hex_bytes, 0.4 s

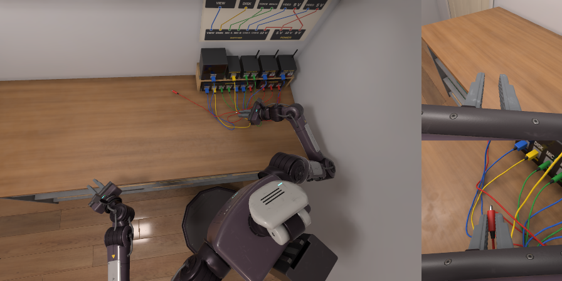R 295 1048 518, -65 71 27, 39 0 92, 10. L -360 964 121, -72 42 55, 61 0 79, 21. Base. Camera 1149, 12 94 32, 99 -12 0

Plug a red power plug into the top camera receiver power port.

7B9A896015887FEA63FFF800800800800800800D01800800800
